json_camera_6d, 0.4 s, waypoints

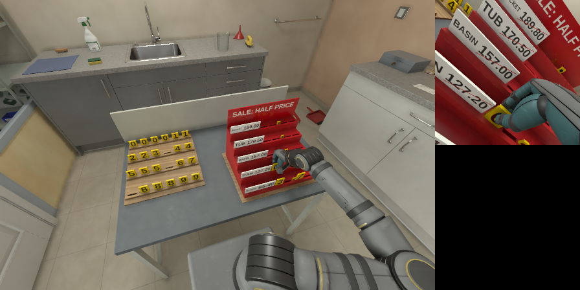R 254 85 755, -1 64 77, -19 -75 63, 3, tips 13 31 105, 18 45 106, 4 47 106. Base. Head -17 46. Camera 704, 0 -70 -72
{"arm": {"position": [0.254, 0.085, 0.755], "rotation": [-0.982, 0.137, -0.127, -0.187, -0.755, 0.629], "gripper": 0.003, "thumb": [0.013, 0.031, 0.105], "index": [0.018, 0.045, 0.106], "middle": [0.004, 0.047, 0.106]}, "base": [0.000, 0.000, 0.000], "head": [-0.288, 0.799]}

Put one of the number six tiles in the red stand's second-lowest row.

{"arm": {"position": [0.253, 0.086, 0.756], "rotation": [-0.982, 0.138, -0.127, -0.187, -0.754, 0.630], "gripper": 0.006, "thumb": [0.013, 0.029, 0.105], "index": [0.018, 0.047, 0.106], "middle": [0.004, 0.048, 0.106]}, "base": [0.000, 0.000, 0.000], "head": [-0.290, 0.799]}
